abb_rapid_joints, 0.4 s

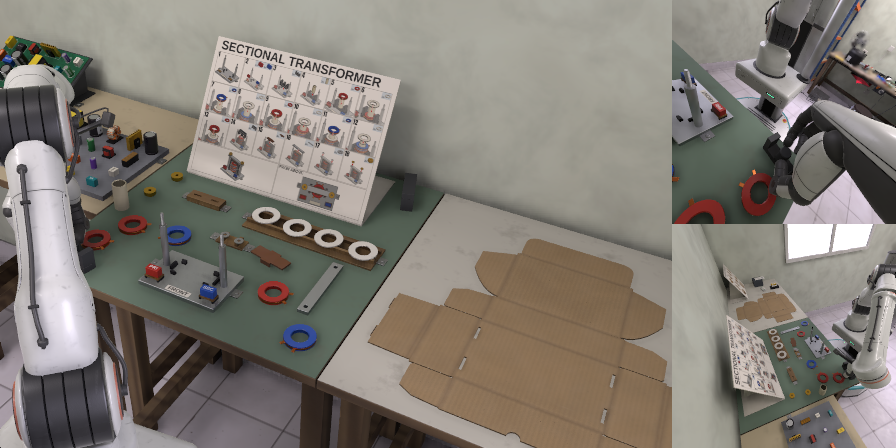R joints -38 36 80 -41 131 161, 438 282 23, 3 -20 -98, -97 -23 2, 15, tips 24 41 154, 25 92 157, 8 62 105, -14 57 94, -30 56 84. Torso joints 357. Base. Camera -444 -493 899, 77 24 -58, 33 -94 5
MoveAbsJ [-37.7,35.5,79.6,-40.9,130.5,160.5], vmax, fine, tool0;
g_MoveTo 14.7;
Set_thumb [24.5,41.0,154.3];
Set_index [24.7,92.4,156.9];
Set_middle [8.4,61.6,105.1];
Set_ring [-14.2,57.0,93.8];
Set_little [-30.3,56.0,84.3];
Set_torso [357.2];
Set_base [0.0,0.0,0.0];

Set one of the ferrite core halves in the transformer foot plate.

g_MoveTo 5.9;
Set_thumb [24.5,44.3,154.3];
Set_index [25.8,83.4,156.5];
Set_middle [8.3,61.7,105.3];
Set_ring [-14.3,57.1,94.0];
Set_little [-29.9,56.0,84.2];
